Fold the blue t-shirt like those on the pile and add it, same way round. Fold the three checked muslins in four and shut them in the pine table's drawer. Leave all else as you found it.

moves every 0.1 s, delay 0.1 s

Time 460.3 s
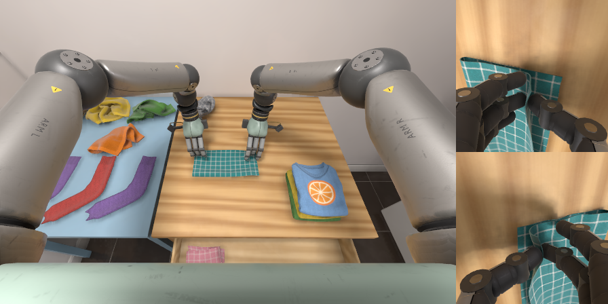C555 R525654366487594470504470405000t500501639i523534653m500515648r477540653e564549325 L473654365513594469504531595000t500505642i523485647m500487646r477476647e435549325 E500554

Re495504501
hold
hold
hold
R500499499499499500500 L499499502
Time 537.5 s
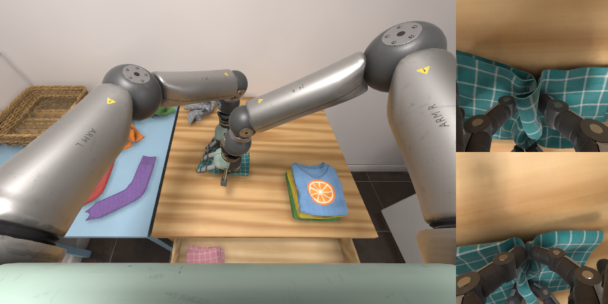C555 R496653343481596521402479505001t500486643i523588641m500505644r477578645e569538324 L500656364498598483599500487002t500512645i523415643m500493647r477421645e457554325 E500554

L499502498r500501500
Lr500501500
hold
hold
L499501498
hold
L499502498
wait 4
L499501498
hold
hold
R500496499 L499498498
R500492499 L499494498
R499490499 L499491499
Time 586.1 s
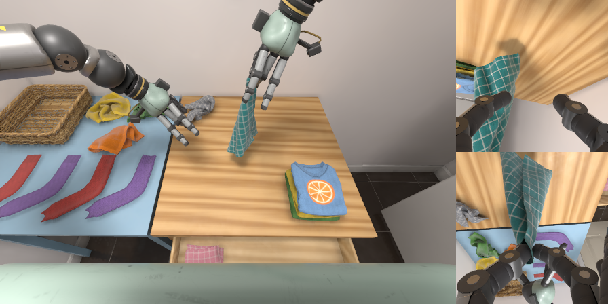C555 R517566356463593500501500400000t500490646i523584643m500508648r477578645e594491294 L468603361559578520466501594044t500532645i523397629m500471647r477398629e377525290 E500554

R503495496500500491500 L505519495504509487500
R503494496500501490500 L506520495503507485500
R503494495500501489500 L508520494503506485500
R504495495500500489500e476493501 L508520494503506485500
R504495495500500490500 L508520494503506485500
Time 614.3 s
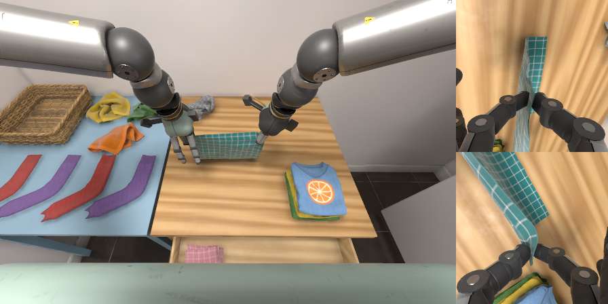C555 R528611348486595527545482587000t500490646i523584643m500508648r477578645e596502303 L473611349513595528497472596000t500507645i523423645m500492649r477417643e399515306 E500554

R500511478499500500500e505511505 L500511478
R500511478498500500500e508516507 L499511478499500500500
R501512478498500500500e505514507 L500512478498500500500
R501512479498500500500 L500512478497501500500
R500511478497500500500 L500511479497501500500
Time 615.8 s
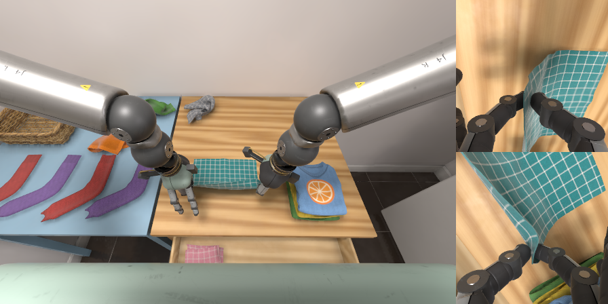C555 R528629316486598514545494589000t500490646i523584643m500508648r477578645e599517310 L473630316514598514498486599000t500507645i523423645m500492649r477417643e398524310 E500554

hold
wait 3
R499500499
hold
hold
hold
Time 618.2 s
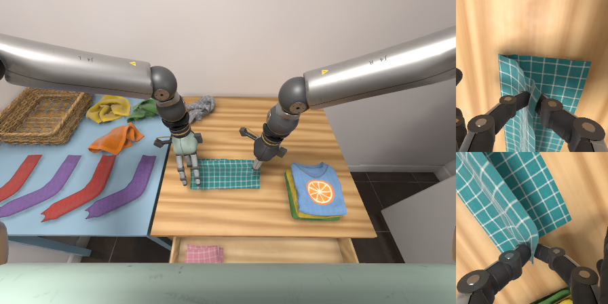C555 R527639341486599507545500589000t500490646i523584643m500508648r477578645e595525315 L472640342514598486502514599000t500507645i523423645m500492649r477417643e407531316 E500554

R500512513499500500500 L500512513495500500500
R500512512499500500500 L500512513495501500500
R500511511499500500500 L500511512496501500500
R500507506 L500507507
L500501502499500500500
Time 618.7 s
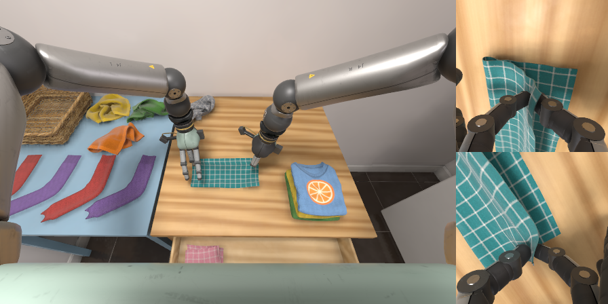C555 R527646348486599504545503589000t500490646i523584643m500508648r477578645e591530317 L472647349513596476503523597000t500507645i523423645m500492649r477417643e415537320 E500554

R500498499
hold
hold
hold
R500504502499500500500 L499504502499500500500
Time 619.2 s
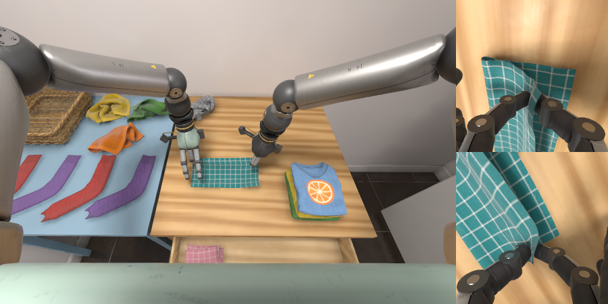C555 R527646348486599504545503589000t500490646i523584643m500508648r477578645e591530318 L472647349513596476503524597000t500507645i523423645m500492649r477417643e416537321 E500554

R500508504 L499508505498500500500
R500510506498500500500 L499509506497501500500
R500510505498500500500 L499509506497501500500
R500510505498500500500 L499509506498500500500
R500509504 L499508505498500500500
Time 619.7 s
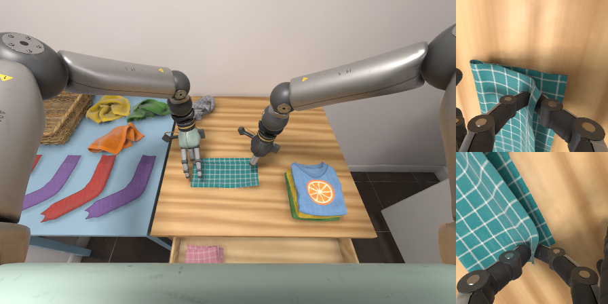C555 R527650351486599501545505589000t500490646i523584643m500508648r477578645e589534319 L472651352513595472504528596000t500507645i523423645m500492649r477417643e421541322 E500554

R500505502
L500500500
hold
hold
Rt500511495i500505497m500484492r500501500 Lt500491496i500499500m500518491r500492495
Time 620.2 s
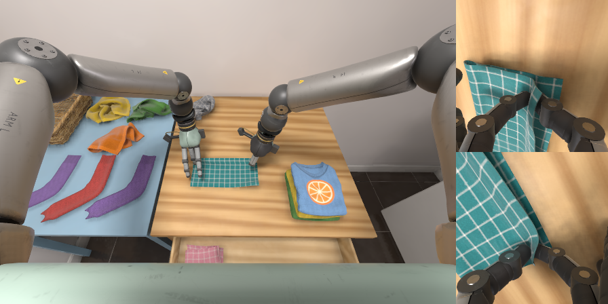C555 R527653352486599500545506589000t500490646i523584643m500508648r477578645e588536320 L472653354513594470504530595000t500507645i523423645m500492649r477417643e423543323 E500554

Rt500503497i500511492m500494495r500508496 Lt500500498i500492497m500507494r500493496
Rt500490498i500516488m500509498r500514492 Lt500513499i500482490m500491497r500488492
Rt500483499i500512491m500518499r500517490 Lt500520500i500482489m500483498r500486489
Rt500482500i500509493m500519500r500516489 Lt500521500i500483487m500481499
Rt500488500i500506495m500513500r500512491 Lt500513500m500487500r500492493
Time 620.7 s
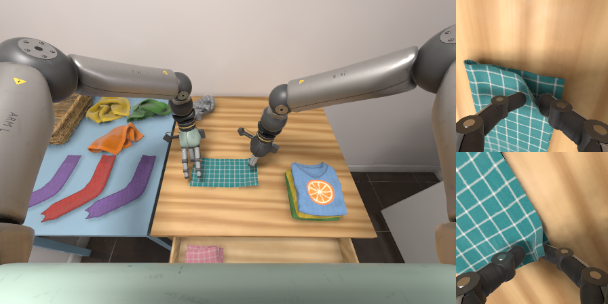C555 R527653352486599500545506589019t500481645i523595636m500518646r477594637e588536320 L472653353513594470504530595019t500519645i523406636m500483647r477403634e423543323 E500554

Rm500505500r500505495 Lt500506500
Rr500504496 Li500498499m500499500
Rt500499500i500504497r500503497
Li500499500
Ri500504496r500501499
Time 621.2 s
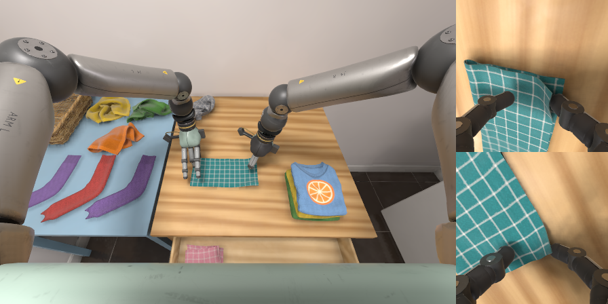C555 R527653352486599500545506589036t500472645i523599633m500526646r477602630e588536320 L472653353513594470504530595036t500528645i523398629m500474646r477397629e423543323 E500554

Ri500503497
hold
hold
Ri500501499
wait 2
R499491500 L500492500
R500483501500501500500 L499483501
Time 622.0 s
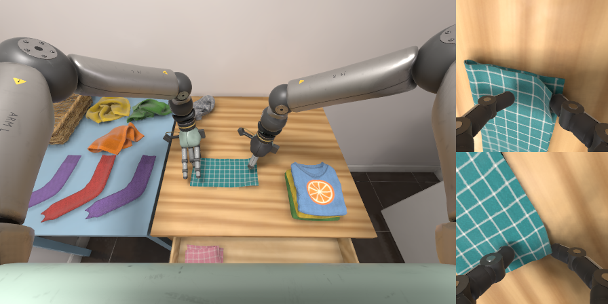C555 R527653352486599500545506589036t500472645i523602629m500526646r477602629e588536320 L472653353513594470504530595036t500528645i523397629m500474646r477397629e423543323 E500554

R501479500499503500500 L498479502501502499500
R502481499499506500500 L497481501502503499500
R503481499499510499500 L496482501504504500500
R504482499498513499500 L496482501506505500500
R505482499498513499500 L496481500506506499500
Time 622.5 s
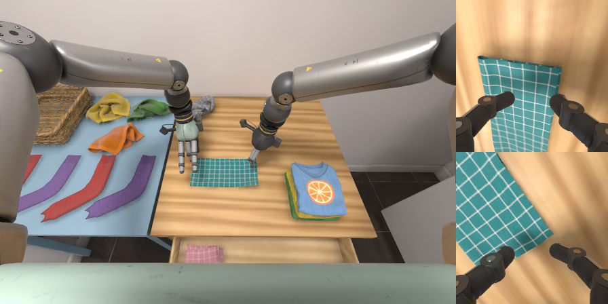C555 R527645353486599500551507586036t500472645i523603629m500526646r477602629e590530318 L471645355513595472507528596036t500528645i523397629m500474646r477397629e421536322 E500554

R505481499498513498500 L495481500506506499500
R505482498498513498500 L495482500506505500500
R504483498498512499500 L495483501506505500500
R502489499499508499500 L497489500
hold
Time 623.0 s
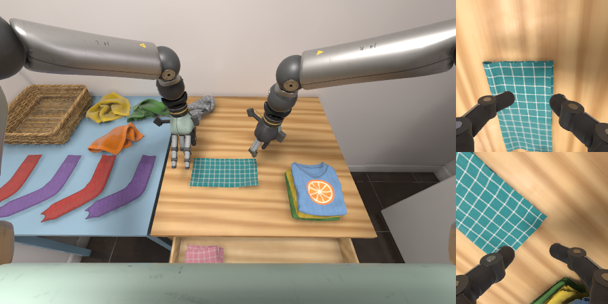C555 R530634352489599500572509569036t500472645i523603629m500526646r477602629e593526316 L468634356511598483519515597036t500528645i523397629m500474646r477397629e415528318 E500554

R500500499500500500500
hold
R500500499500500500500t500498500m500502500 L501500498t500502500m500498500
R498499499499504498500t500494500m500506500 L503499495502494499500t500505500m500494500
R496499500498507496500t500491500m500509500 L504499491504488499500t500509500m500491500
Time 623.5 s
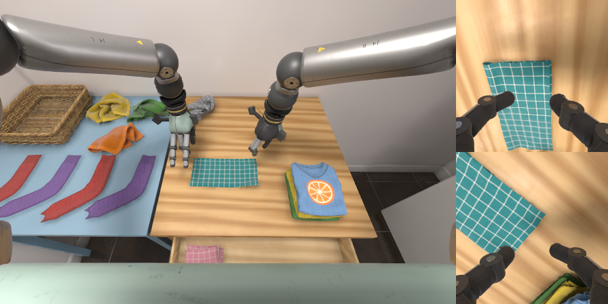C555 R530633352489599499574508567036t500472645i523603629m500526646r477602629e593526315 L468633356511598483519515597037t500528645i523397629m500474646r477397629e414527318 E500554

R494500500498509495500t500490500m500509500 L504500490505486500500t500509500m500491500
R494500500498509495500t500493500 L504500490505486500500t500507500
R496500500498509496500 L505500490505485500500
R496500500498509496500 L506500489505485500500
R496500500498509495500 L506500489505486499500
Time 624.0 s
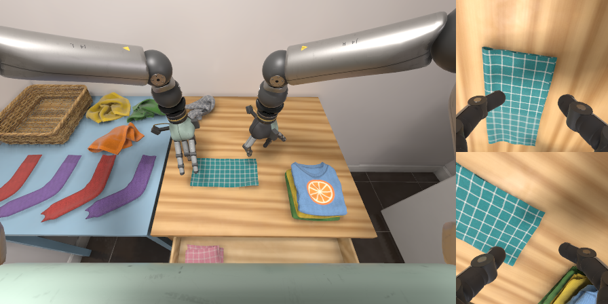C555 R528634353497600496584505553056t500462645i523603629m500536646r477602629e586526318 L471634352515599495494506600056t500537645i523397629m500464646r477397629e406529315 E500554

R495500501498509495500 L506499490504486499500
R493500502498508497500 L507500489503485500500
R491501502499507499500 L508501487501485500500
R491502502499506499500 L509502485500485500500
R491502503498506499500 L509502484500485500500
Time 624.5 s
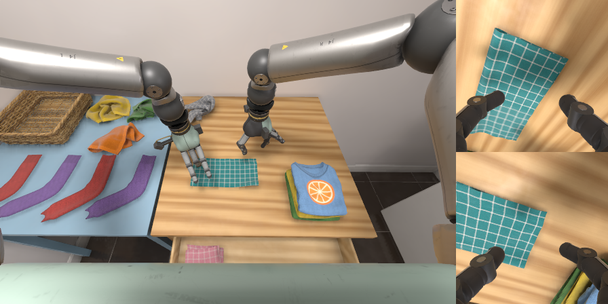C555 R525634354503600493591501540057t500462645i523603629m500537646r477602629e578528321 L474634347515599505469500595057t500538645i523397629m500464646r477397629e402531314 E500554

R490502503498507499500 L509502484501486500500
R490502503498507499500 L509502485501485499500
R490502502498506500500 L509502485500485499500e508502504
R491501503499506500500 L509502485500485500500
R491502502499506499500 L510502486500485500500
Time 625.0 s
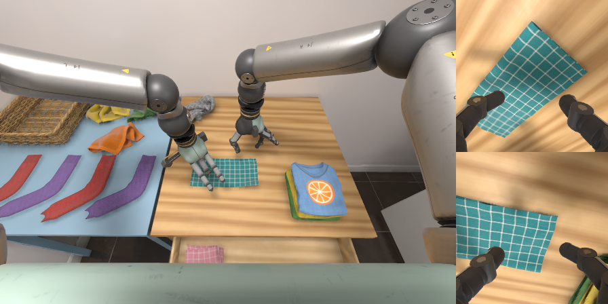C555 R519636356503599488596500527057t500462645i523603629m500537646r477602629e570531323 L479636338514598510440500580057t500538645i523397629m500464646r477397629e404533315 E500554

R490503501498506499500 L510502487500485500500
R489504500498506500500 L510503490501485500500
R489504500499505500500 L511504491501485500500
R489504500499505500500 L511504491500485499500
R489504500499505500500 L511504491500485499500
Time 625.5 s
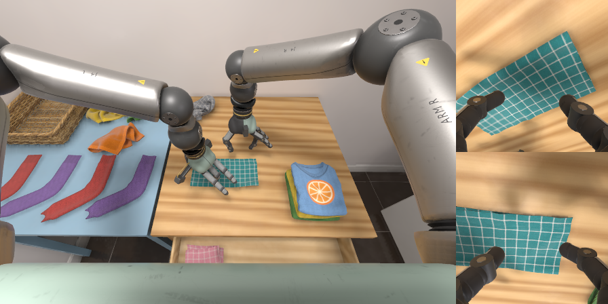C555 R513638357502599485599500516057t500462645i523603629m500537646r477602629e564535324 L484638332511598515420500560057t500538645i523397629m500464646r477397629e411535319 E500554

R489504499499505500500 L510504491501485500500
R488504499498505500500 L511504491501485500500
R488504499498505500500 L511504491500485500500e520503506
R489505499499505500500 L511505492500485500500e521504506
R489509497500504500500 L512509496501485500500e522506506
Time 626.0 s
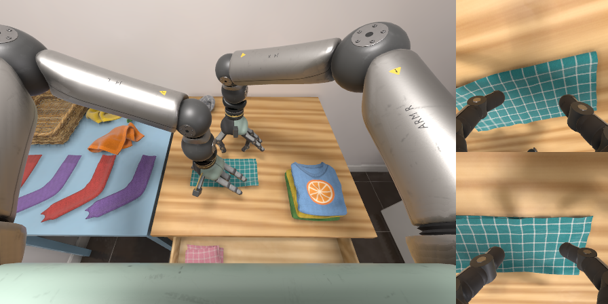C555 R507640358501598481600500507057t500462645i523603629m500537646r477602629e557539325 L490640328507598518406500534057t500538645i523397629m500464646r477397629e420538322 E500554

R488513495500503500500 L514513499501485500500e523510506
R487515494500503500500 L514515500500485500500e524514505
R487515494500503500500e487510500 L514515501500486500500e521516505
R492519494500502500500 L509519503500491500500e513516503
R496520494501501500500 L504521504500496500500
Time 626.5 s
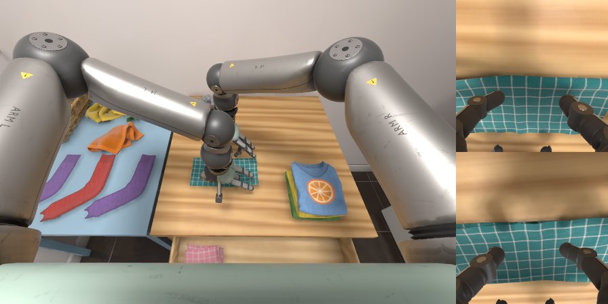C555 R500646356500598481600500501057t500462645i523603629m500537646r477602629e551544325 L496646327502598519400500509057t500538645i523397629m500464646r477397629e433543325 E500554

R499515494 L501514502500498500500
hold
hold
hold
hold
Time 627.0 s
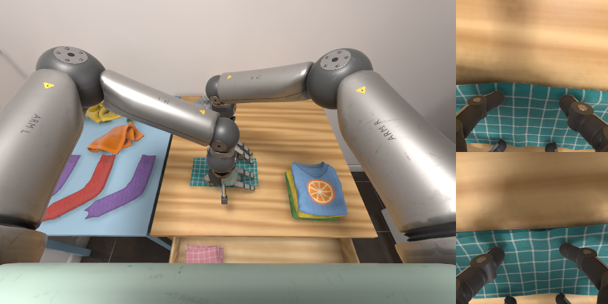C555 R498653354500598481600500499057t500462645i523603629m500537646r477602629e550548325 L498653329501598519400500502057t500538645i523397629m500464646r477397629e435547325 E500554

hold
R501500499 L500500500
R501501499500500499500 L500501500
R500502498 L500502499
R500502498 L500502499
R500503498 L500502499
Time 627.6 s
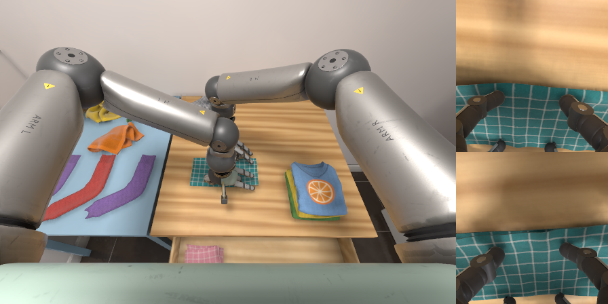C555 R498654354501598481600499499057t500462645i523603629m500537646r477602629e549548325 L498654329501598519400500502057t500538645i523397629m500464646r477397629e435548326 E500554

R500503498 L500502499
R500502498 L500502500
R501503498 L500502500
L500502500
L500502500
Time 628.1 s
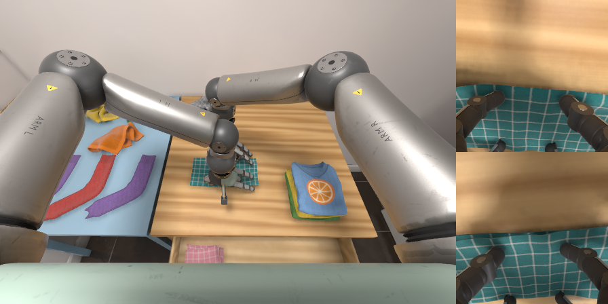C555 R498655354500598481600500499057t500462645i523603629m500537646r477602629e549549325 L498655329501598519400501502057t500538645i523397629m500464646r477397629e435549326 E500554

R500502498 L500502500m500499501
hold
Rt500499501 Lm500498501
Rm500500501
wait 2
Rt500503500m500497500 Lt500497500m500503501
R501503498500500500500t500507500m500493500 Lt500493500m500507501
R501502498t500510500m500490500 Lt500490500m500510500
Rt500512500m500488500 Lt500488500m500512500
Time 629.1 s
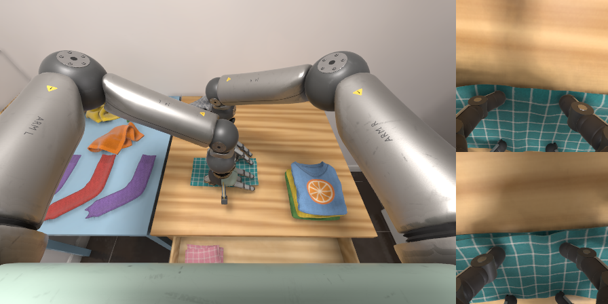C555 R498655354500598482600500499055t500463645i523603629m500536647r477602629e550549325 L498655330501598519400501502055t500537645i523397629m500465646r477397629e435549326 E500554

Rt500502499m500497499 Lt500498500i500501500m500504500
Rt500506499i500497503m500491498r500498502 Lt500494499i500502502m500508499r500504503
Rt500509498i500494505m500487497r500495504 Lt500490498i500506505m500513497r500506505
Rt500510498i500494505m500486497r500494505 Li500507505r500506505
R501502498t500509499i500494505r500494505 Lt500491498i500508506m500510497r500506505
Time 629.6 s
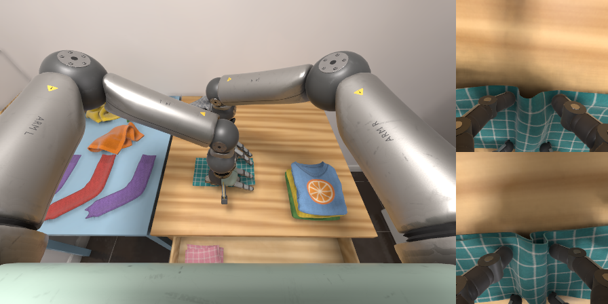C555 R498655354500598482600500499037t500471644i523602630m500526646r477602630e550549325 L498655330501598519400500502038t500530645i523400632m500475646r477399631e435549326 E500554

Rt500508499i500494505m500493499r500494505 Lt500492499i500507505m500507499r500506505
Ri500493505r500493505 Li500507504m500504500r500507505
R502502499t500503500i500493505m500499501r500493504 L501501499t500497500i500507504m500500501r500507504
Rt500501501m500502502r500493504 L501502499t500498501i500506503m500498502r500505503
R501502498i500497502m500503502r500494504 Lt500499501i500503502m500497502r500504502
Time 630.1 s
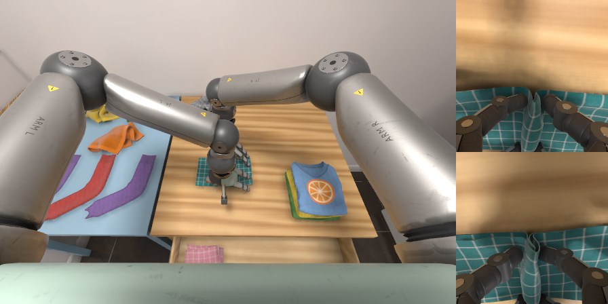C555 R498655354500598482600500499013t500482643i523591639m500512643r477591638e550549325 L498656330500598519400500502014t500519643i523412640m500488643r477410639e435549326 E500554

Ri500501499m500503501r500499501 Lt500500501i500498499m500497501r500501500
Rt500499501i500503498m500503501r500503498 Li500494497m500497501r500497498
R502502499499500500500i500504497r500506496 Li500492495r500493496
Ri500505496m500503501r500507495 Lt500501501i500493495m500497501r500492495
Ri500505496r500507496 Li500494496r500494496
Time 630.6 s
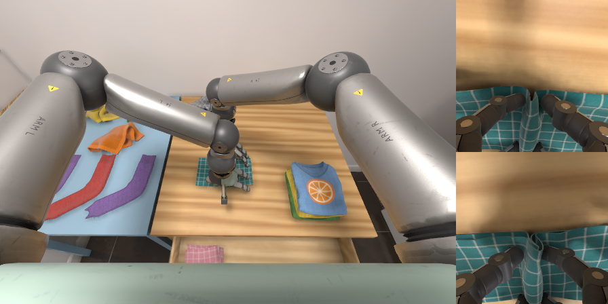C555 R498655354499598481600500499014t500482643i523591638m500514645r477589639e550549325 L498656330500598519400500502015t500519643i523410639m500486645r477410639e435549326 E500554

Rt500501500m500499500r500505497 L501502499t500498500i500496497m500501500r500496497
Rt500505499i500499501m500494498r500498501 L501501499t500495499i500502501m500506498r500502501
R501501499t500506499i500493504m500492497r500497502 Lt500493498i500503502m500509497r500507504
Rm500493498r500497502 Li500502502
R501500499t500505500i500493504m500495499r500499500 L501500499t500495499i500501500m500505498r500507504
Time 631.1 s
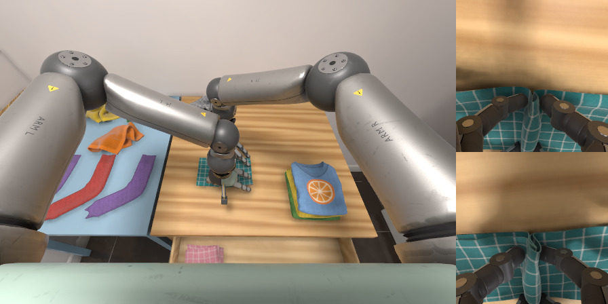C555 R498655354499598481600500499008t500485643i523593637m500510643r477591639e550549325 L498656330500598519400500502009t500516643i523409639m500490643r477407637e435549326 E500554

Ri500494503m500496499 Lt500496500m500504499r500506503
Rt500504499i500495503m500496499r500501499 Li500502501r500505503
Rt500504499i500495503m500495499 L500500499t500499501i500506503m500500501r500504503
Rt500504499i500496502r500503498 L500501499t500498500i500507504m500503500r500504502
Rt500505499i500495503m500494498 Lt500497499m500505499r500505503
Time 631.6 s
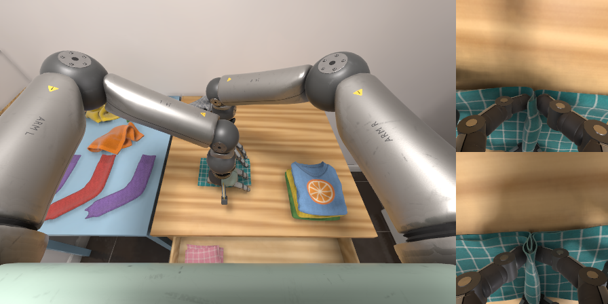C555 R498655354500598481600500499003t500488643i523584642m500508643r477585642e550549325 L498656330501598519400500502003t500513643i523412640m500492643r477416642e435549326 E500554

Lt500495499i500506503m500507498r500505503
R501501498i500496502m500494498
Ri500496502
R501501499m500493498 Lt500494498i500503501m500507497
Rt500506498 L501501499i500503501r500501500
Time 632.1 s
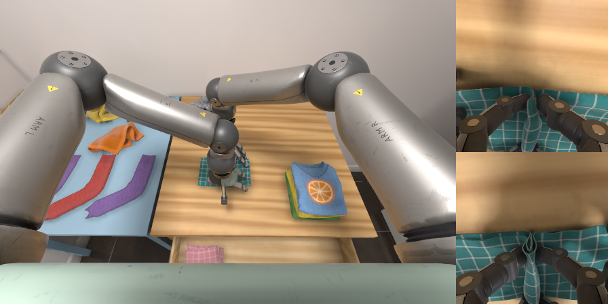C555 R498655354500598481600500499002t500488643i523581644m500507644r477585642e550549325 L498656330501598519400500502002t500512643i523420644m500493644r477422645e435549326 E500554

R501500499
hold
Rm500493497 L500500499
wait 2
R500496499 L500497500
R500492499 L500493500
R500490498 L500490499t500496499m500506498
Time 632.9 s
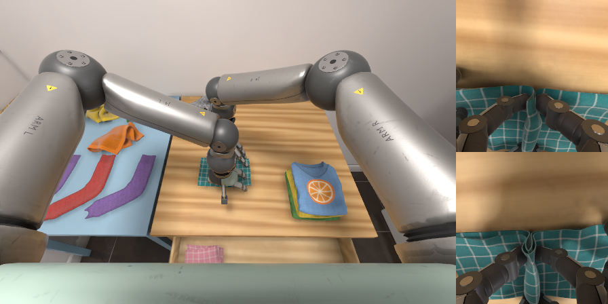C555 R498654354500598481600500499001t500488644i523579644m500507644r477585642e550548325 L498655330501598519400501502002t500512643i523421645m500493644r477423645e435549326 E500554

R501490498 L500489499t500499500i500499500m500502500r500499499
R501490499 L500489499i500496498m500501500r500495498
R500490499 L500490499i500493497r500493497
R500490499 L500490499i500493497r500493496
R500490498 L501490499i500494497r500495497
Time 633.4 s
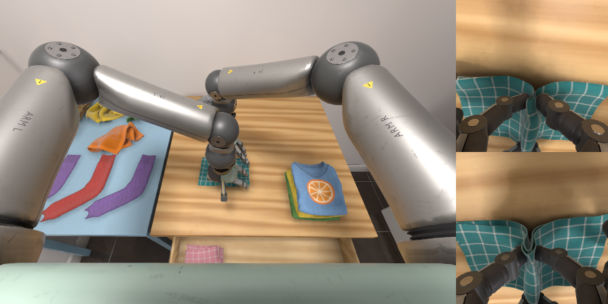C555 R499649354500598481600500499001t500488644i523578645m500507644r477586642e551545325 L498649330501598519400501502003t500512644i523417643m500492645r477417643e434545325 E500554

R500489498 L501490499r500496498
R500489499 L501490499
R501490499 L500490500i500499499r500498499
R501491498 L500491500
L500494499
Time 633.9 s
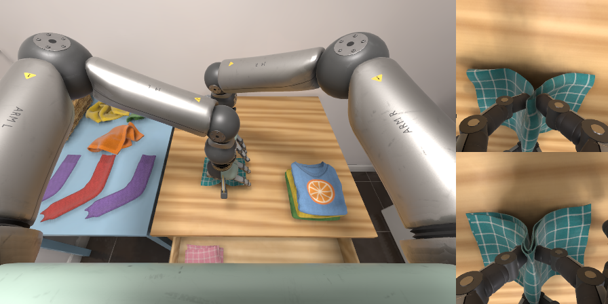C555 R498644354500598481600500499001t500488644i523578645m500507644r477586642e552542325 L498644330501598519400501502003t500512644i523413640m500492645r477412640e433542325 E500554

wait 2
R500499499
Lt500495499i500506503m500505497r500505503
Lt500493498m500505498r500506503
Li500506503m500505498r500506503
Lt500493498i500506503r500506503
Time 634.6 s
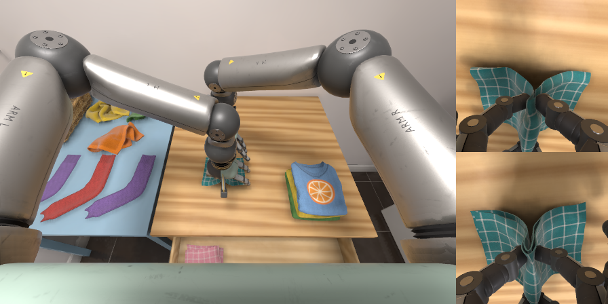C555 R498643353500598481600500499001t500488644i523578645m500507644r477586642e552541325 L498643330501598519400500502002t500511644i523416642m500492644r477415642e433541325 E500554

Lt500493498i500506503r500506503
Li500506503r500506503
Lt500492497i500506503r500506503
Li500506502m500505498r500506502
Lt500492497i500506502r500506502
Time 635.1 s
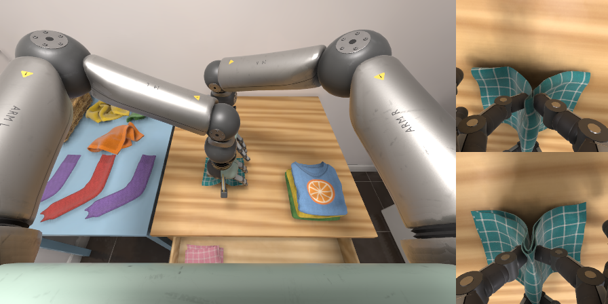C555 R498643353500598481600500499001t500488644i523578645m500507644r477586642e552541325 L498643330501598519400500502002t500510644i523423646m500491645r477423645e433541325 E500554

Li500506502r500506502
Li500506502r500506502
Li500506502m500506498r500506502
Li500506502r500506502
Rt500505499i500498500m500495497 Li500506502m500506498r500506502
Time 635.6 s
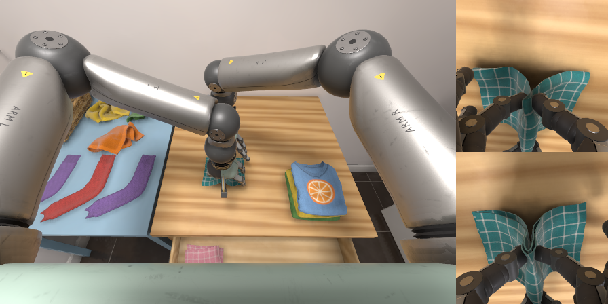C555 R498643353500598481600500499001t500488644i523578645m500507644r477586642e552541325 L498643330501598519400500502001t500508644i523433649m500489645r477432649e433541325 E500554

Rt500507498i500497501 Li500506502r500506502
Ri500494502 Li500506501r500506502
Rt500507498i500494502r500494503 Li500506501r500506501
Rt500507498i500494502m500495498 Li500506501m500506498r500506501
Rt500507497i500494502r500494503 Li500506501r500506501
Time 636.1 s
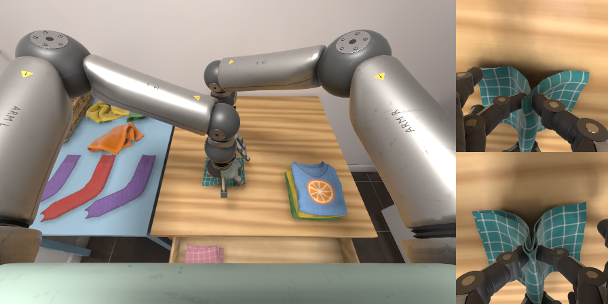C555 R498643353500598481600500499001t500490644i523573647m500509644r477584643e552541325 L498643330501598519400500502001t500508644i523442651m500489645r477441651e433541325 E500554

Rt500508497i500494502r500494503 Li500506501r500506501
Ri500494502r500495502 Li500506501r500506501
Ri500494502 Li500506501r500506501
Ri500494502m500495498r500499501 Li500506501r500506501
Ri500494501r500503499 Li500506501r500506501
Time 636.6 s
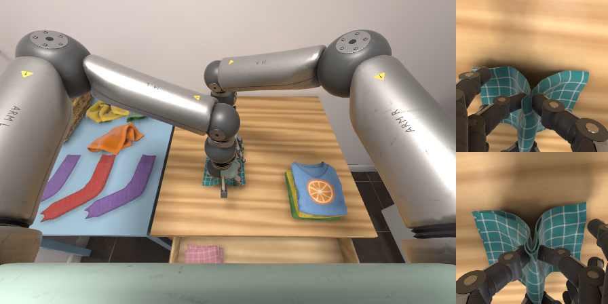C555 R498643353500598481600500499001t500491644i523564649m500510645r477569651e552541325 L498643330501598519400500502001t500508644i523450653m500489646r477449653e433541325 E500554

Ri500494501r500502499 Li500505500r500505500
Ri500494501r500498501
R501497499i500494501 L500497499i500502500r500502500
R501488499i500494501r500496501 L500488499i500502500r500503500e500490499
R500478499i500494501r500499500 L500477499i500502500e501476497
